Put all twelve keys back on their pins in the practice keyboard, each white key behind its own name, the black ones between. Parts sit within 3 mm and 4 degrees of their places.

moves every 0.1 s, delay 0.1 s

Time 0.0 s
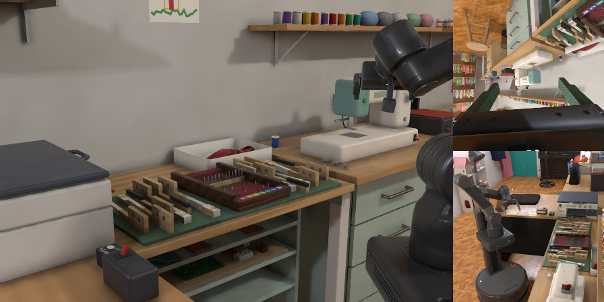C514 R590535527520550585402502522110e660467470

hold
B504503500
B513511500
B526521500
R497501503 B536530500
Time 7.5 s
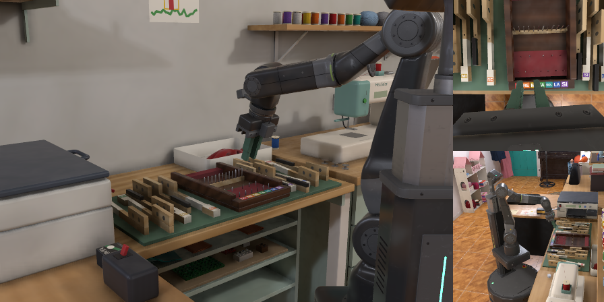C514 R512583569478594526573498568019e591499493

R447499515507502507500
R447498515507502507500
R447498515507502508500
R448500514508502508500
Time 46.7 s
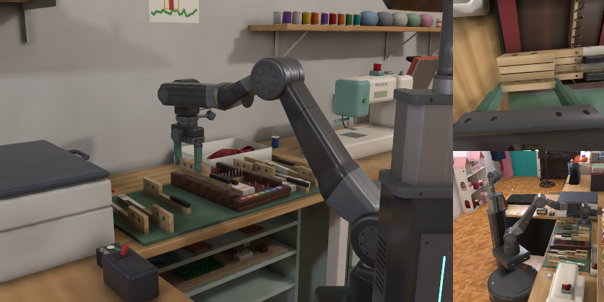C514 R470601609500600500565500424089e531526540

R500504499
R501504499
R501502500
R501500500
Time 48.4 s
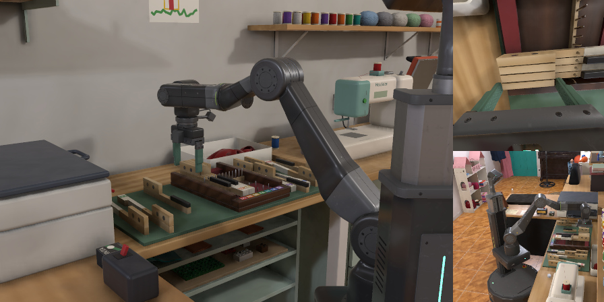C514 R470600609500600500565500424099e531526540

R538482503500502500504
R548490505500502500500
R550496504500502500500
R551499504500503500500
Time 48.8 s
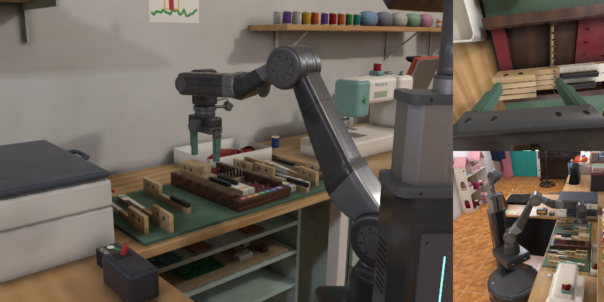C514 R486594610500600500564500423102e540519538

R551499504500504500500
R552499505500504500500
R551499505500504500500
R551499504500504499500
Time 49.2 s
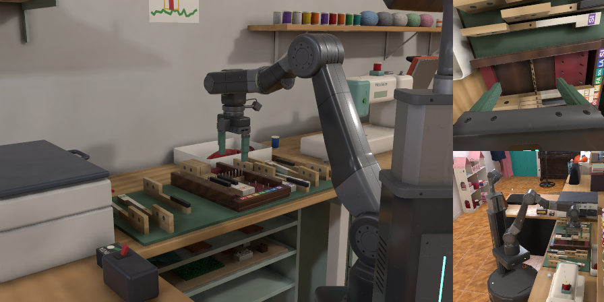C514 R508594613499600500559500420103e552513535

R551499504500504499500
R552499504500504500500
R552499505500504500500
R551499505500504499500
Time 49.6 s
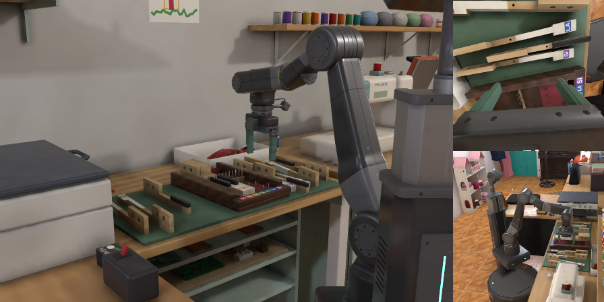C514 R530594615499600499554500416103e562509533

R551499504501504499500
R551499504501503500500
R550500504500503500500
R547507504500503499500
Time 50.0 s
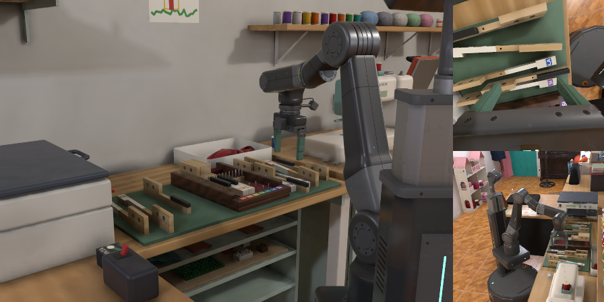C514 R551594617499600500550501413103e571506531

R541513504500502499500
R528517502
R515517501500501500500
R506511499
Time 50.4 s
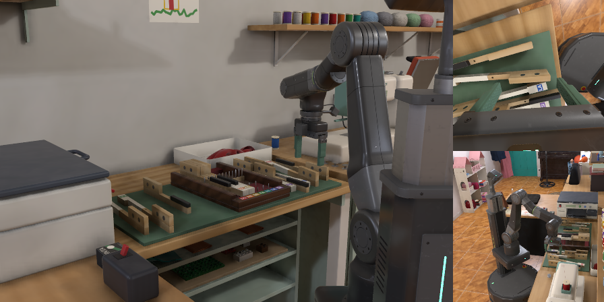C514 R566600618500600500548500412103e575506533

R502504499
hold
hold
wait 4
R499504499
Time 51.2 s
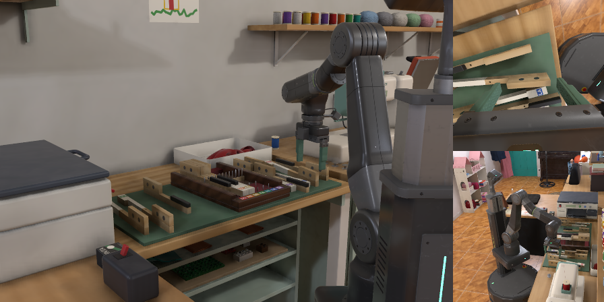C514 R567602618500600500547500412103e575507534

R499509498
R499513498
R500514499
R500513500
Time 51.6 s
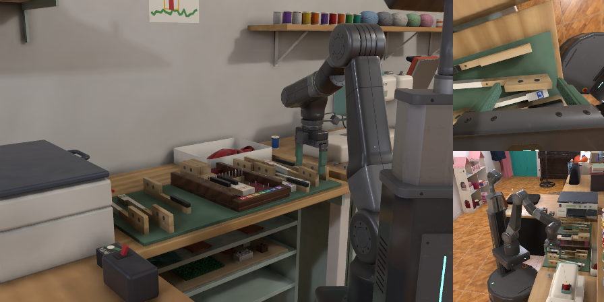C514 R566606618500600500547500412103e575507535

R501510499
R501505499
hold
hold
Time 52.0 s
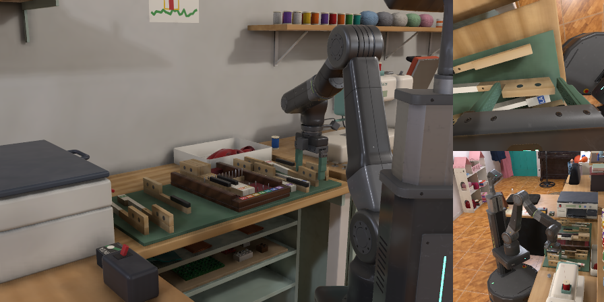C514 R567610618500600500547500412103e574508537

R500499499500501500473
hold
hold
hold
hold
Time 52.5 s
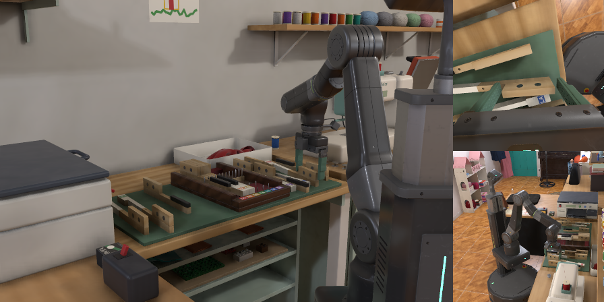C514 R566610618500600500546500411096e574508537

hold
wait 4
R500486499
R500470499
R497456499
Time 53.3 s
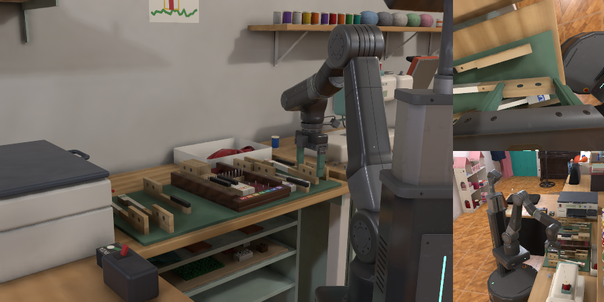C514 R566606618500600500546500411089e575508536

R491452498500497500500
R476460496500487500500
R463473495500475500500
R457487495500468500500
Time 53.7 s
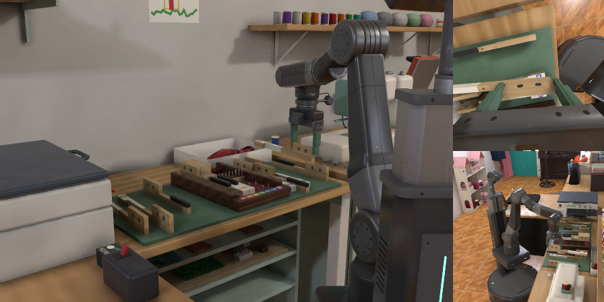C514 R559589617500600500558500418089e575505530

R457496495500465500500
R460500494500463501500
R463499494500463501500
R465499495500463501500
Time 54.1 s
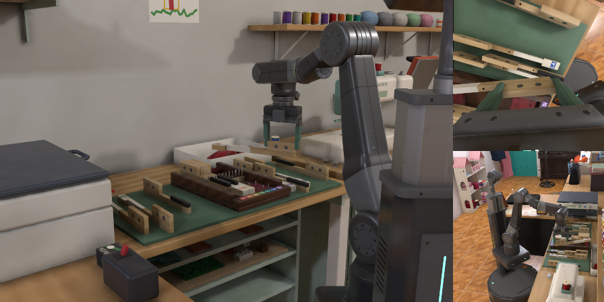C514 R541587615500600499591499459089e569506530

R466499495500462500500
R468499496500462500500
R469499496500462501500
R470500496500462501500
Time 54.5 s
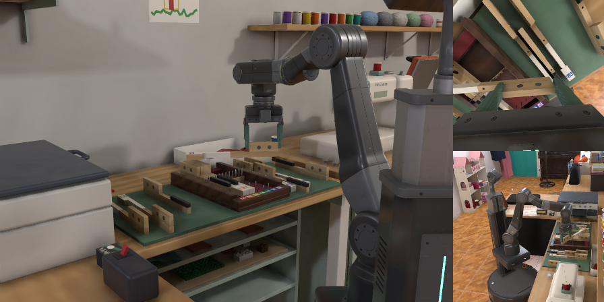C514 R527587614501600499599499514089e564508531

R470500495500463501500
R470499495500463501500
R470499495500462500500
R469499496500462500500
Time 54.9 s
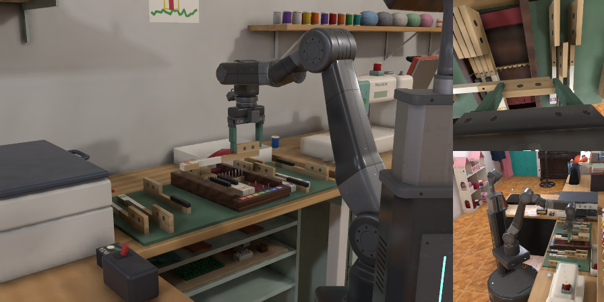C514 R514587612501600499576500565089e558510532

R469499496500462501500
R469499495500462501500
R469499495500463501500
R467499495500463501500
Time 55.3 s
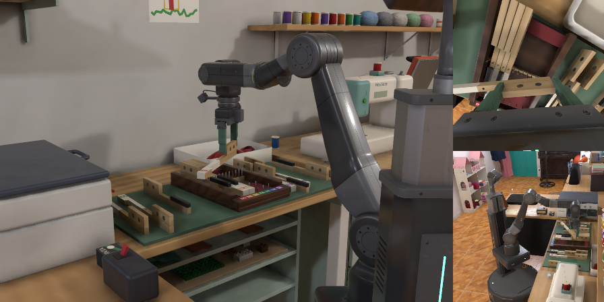C514 R500587610501600500528500596089e551513534

R466499495500462501500
R463499495500462500500
R461499495500464500500
R459501494500466501500
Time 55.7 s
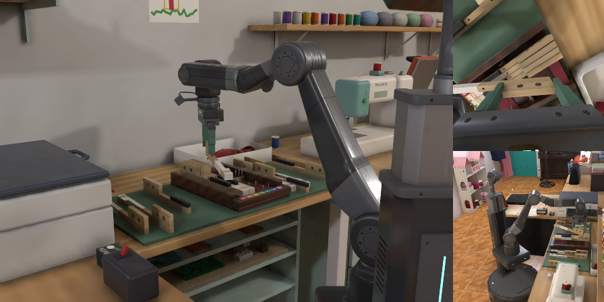C514 R484587609501600500473501596089e542517536

R461503494500470501500
R470507495500478500500
R482509497501487500500
R492506498500494501500
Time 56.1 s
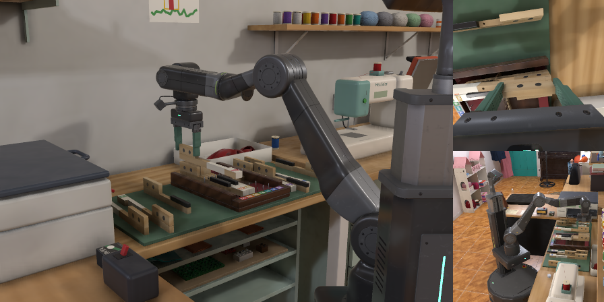C514 R469590607501600500438501579089e532524538

R497502499500497501500
hold
R500500499
hold
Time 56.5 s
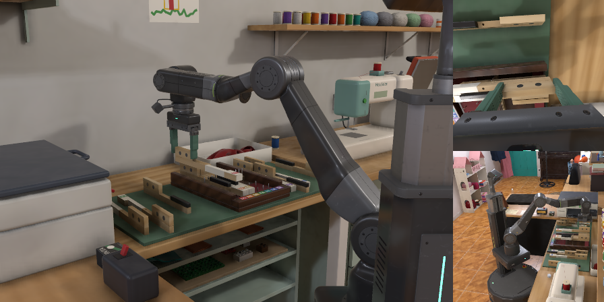C514 R467591606500600500435500576089e530525538

hold
hold
hold
hold
R502498499
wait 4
R502500500500500499500
R502502500
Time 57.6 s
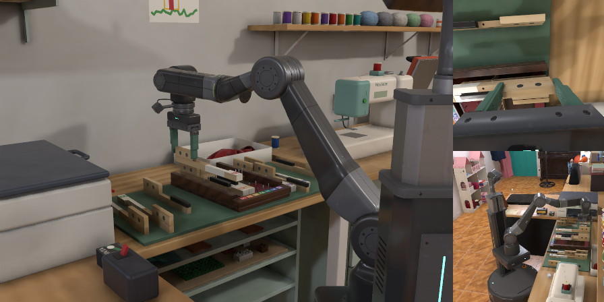C514 R468591606500600500435500576089e531525538

R501504500
R501504499
R501504499
R501504499
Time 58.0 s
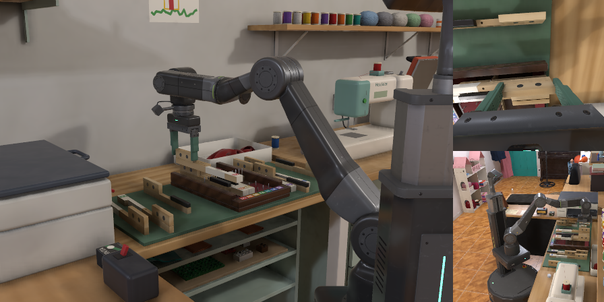C514 R468593607501600500435501576089e530526539

R501505499
R501505499
R501504499
R501504499
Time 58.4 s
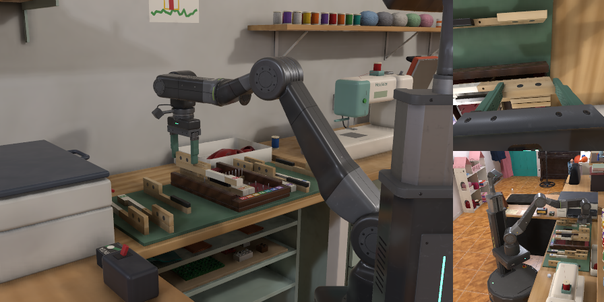C514 R468595607501600500435501576089e530526539

R501504499
R501505499
R501505499
R501504499
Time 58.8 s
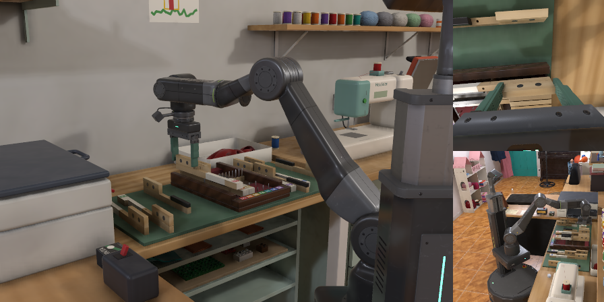C514 R468597607501600500435500576089e530526539

R501504499
R501504499
R501504499
R501504499
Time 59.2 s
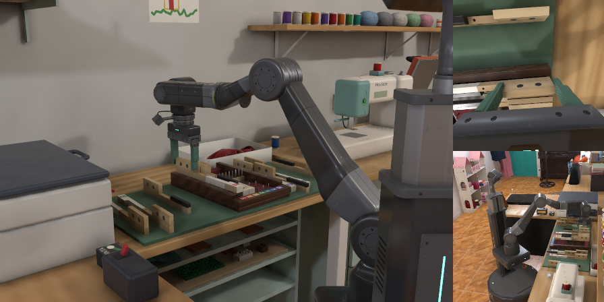C514 R468600607501600500435500576089e530526539

R501505499
R501505499
R501504499
R501502499
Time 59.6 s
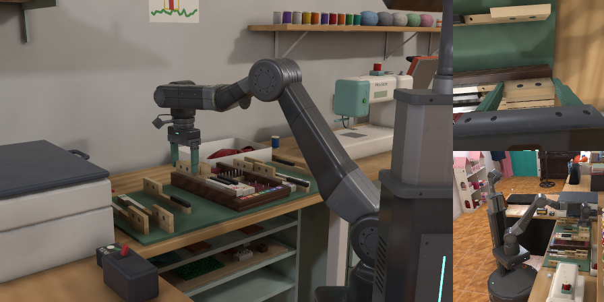C514 R468602607501600500435500576089e529527539

hold
hold
R501499499500500500510
hold
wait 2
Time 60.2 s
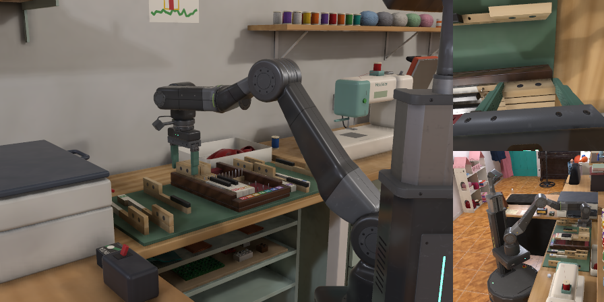C514 R468603607501600500435500576089e529527539

hold
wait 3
R501486499
R501474495
R499474477
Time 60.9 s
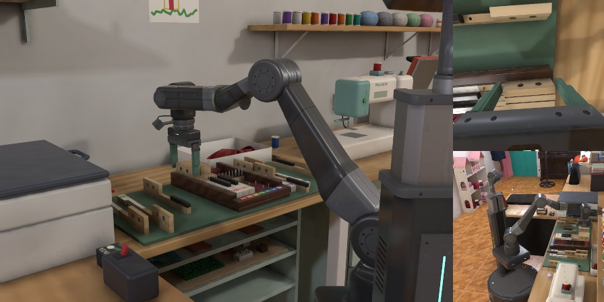C514 R468602607501600500435501576099e529527539

R496484458500501500504
R495491448
R496496447500501500500
R496499447500502500500
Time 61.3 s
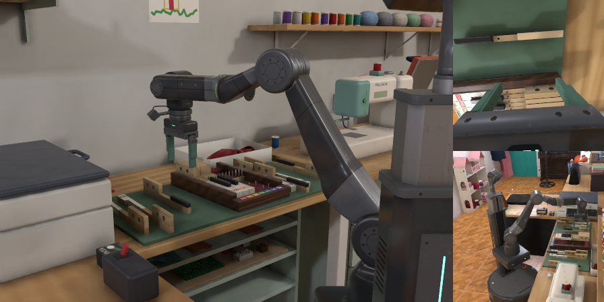C514 R466594592501600500436500577103e533520530

R495499446500502501500
R495499446500502501500
R496499446499502500500
R496500447499502500500
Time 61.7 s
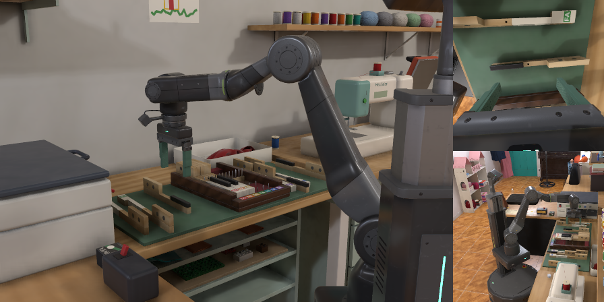C514 R464594569500600501438499578103e538513518

R495500447
R495499446500501500500
R496500447499502500500
R496506451
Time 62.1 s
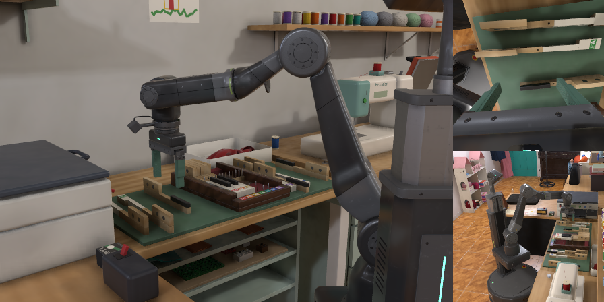C514 R462594546500600501440500580103e542509508

R496513457499501500500
R498518470
R499518484
R500511494
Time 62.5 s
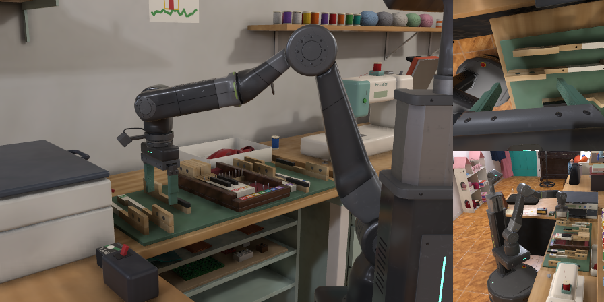C514 R460599528501600500441500581103e543509501

R501504499
hold
hold
hold
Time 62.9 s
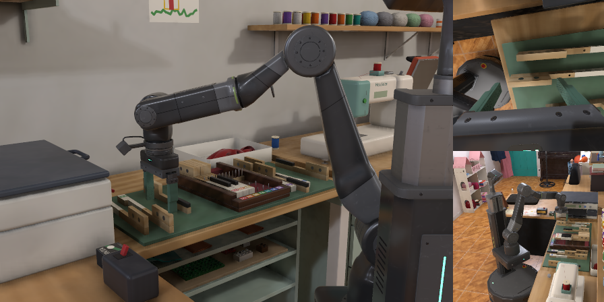C514 R460602527500600500441500581103e542509501

hold
hold
R500500501
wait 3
R501504500
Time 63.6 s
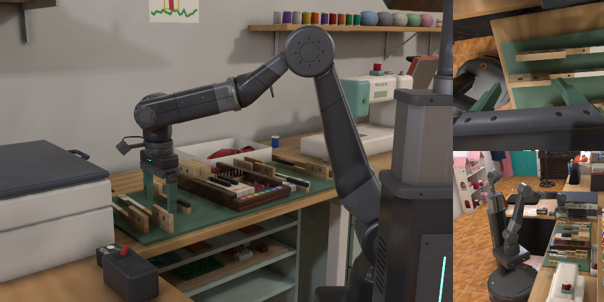C514 R460602527500600500441500581103e542509501

R500509501500501501500
R500513501
R500514500
R501513500
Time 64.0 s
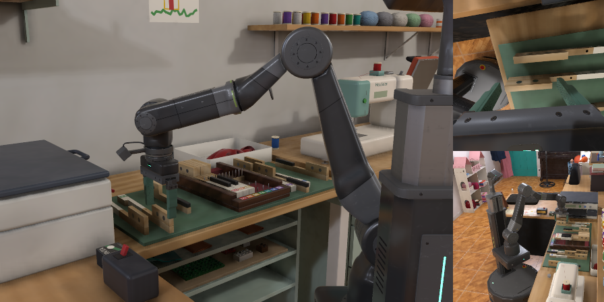C514 R459606527500600500442500581103e541510501

R501509500
R501504500
R501501500
hold
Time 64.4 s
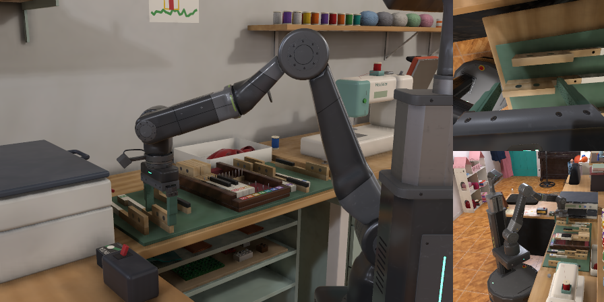C514 R459610527500600500442500581103e539510501

R501500500500500500473
hold
hold
hold
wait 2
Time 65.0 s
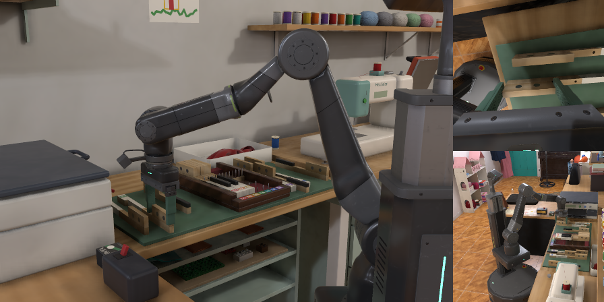C514 R459610527500600500442500581090e539510501

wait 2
R500485501
R501470501
R502457504
R503452509500502500500
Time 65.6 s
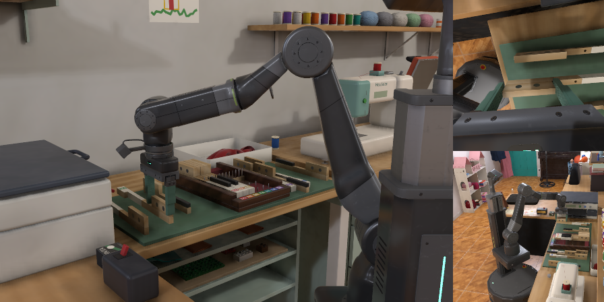C514 R460602527500600500442500581089e541509501

R507460523500512500500
R510473536500524500500
R511487543500532500500
R511495544501535500500
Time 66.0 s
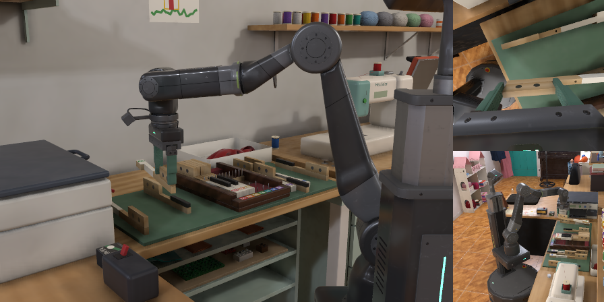C514 R462587538500600499463500593089e546507504

R511499541501536500500
R511500538500537500500
R510500536500537500500
R510499535501537500500
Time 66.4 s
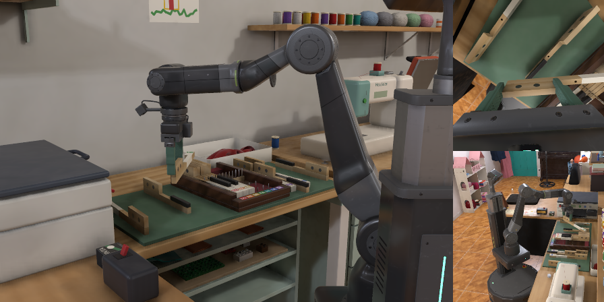C514 R467587556500600500517500599089e546508510

R510499533501538500500
R509499532500538500500
R509499532500537500500
R509499532500537500500
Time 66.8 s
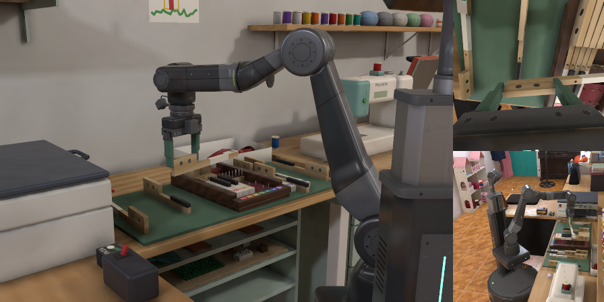C514 R470587570500600500567500574089e544510516

R509499532501538500500
R509500532501538500500
R509499532501538500500
R509499533500538500500
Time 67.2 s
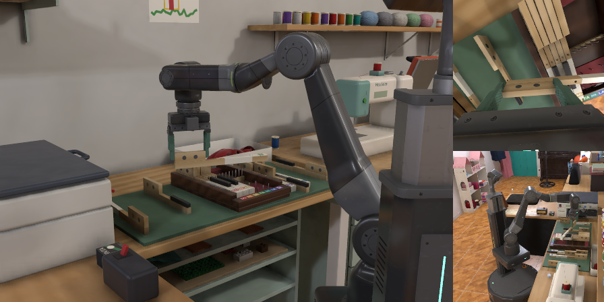C514 R474587584500600500597500526089e543512522

R510499534500537500500
R510499535500537500500
R511499537501537500500
R511500539501536500500
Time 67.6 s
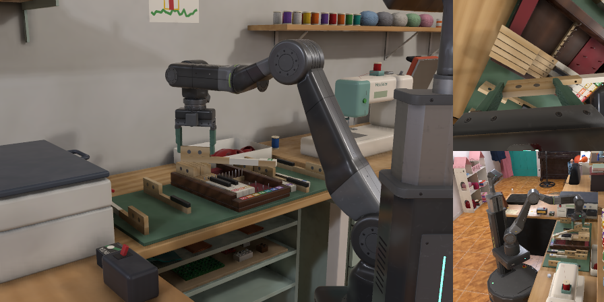C514 R478587599500600500596500471089e540516530

R512501541500534500500
R511503540500530500500
R509507530501521500500
R506509517501512500500
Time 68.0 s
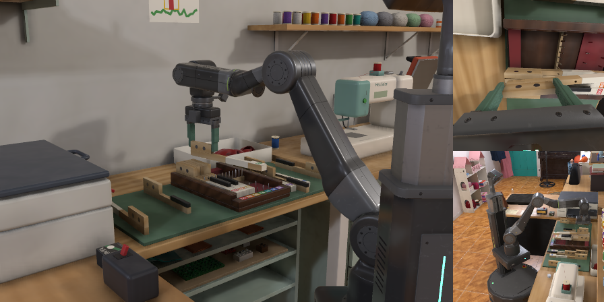C514 R482588616501600500571499430089e538522541

R503506508501506500500
R502503504500503500500
hold
R501500499
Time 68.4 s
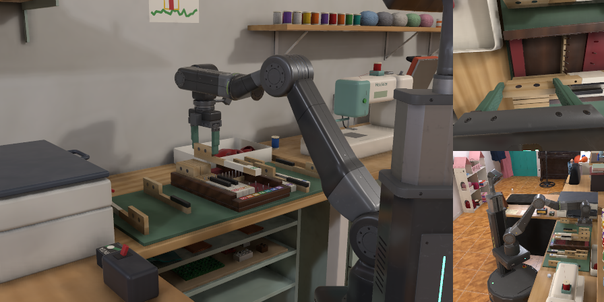C514 R483591620500600500565500424089e537525545

hold
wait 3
R501498498
hold
hold
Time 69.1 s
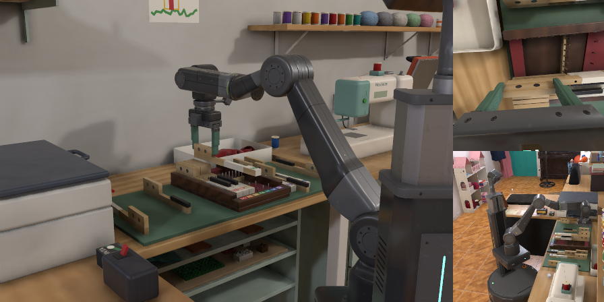C514 R483591620500600500565500424089e537525545

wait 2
R501499498
R501501498
R501503499
R501504499
R501504499
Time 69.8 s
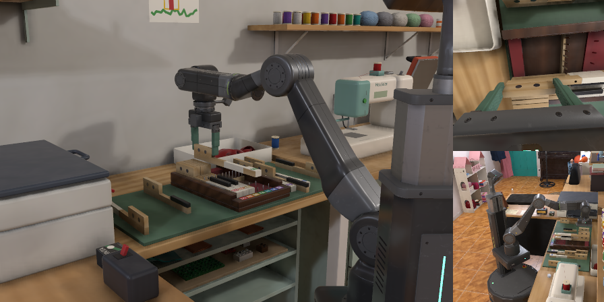C514 R483592620501600500565500424089e537524544

R501504499
R501505499
R501505499
R501504499
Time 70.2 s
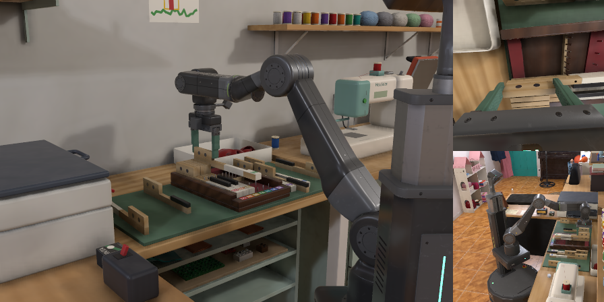C514 R483594620500600500565500424089e537525544

R501504499
R501505500
R501505500
R501504499
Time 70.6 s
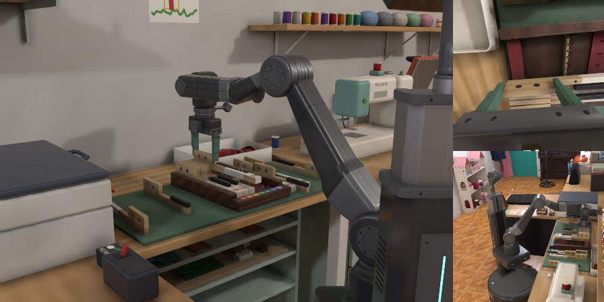C514 R483597620500600500565500424089e537525545

R501504499
R501505499
R501505499
R501505499
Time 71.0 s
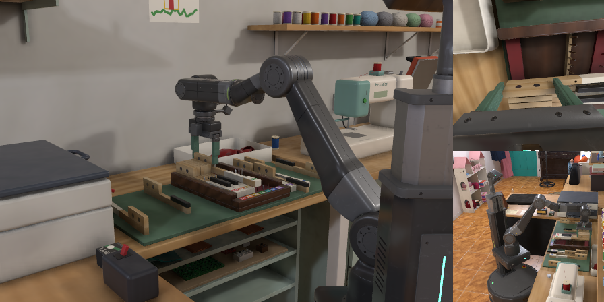C514 R483599620500600500565500424089e536525545

R501504499
R501504499
R501505499
R501505499
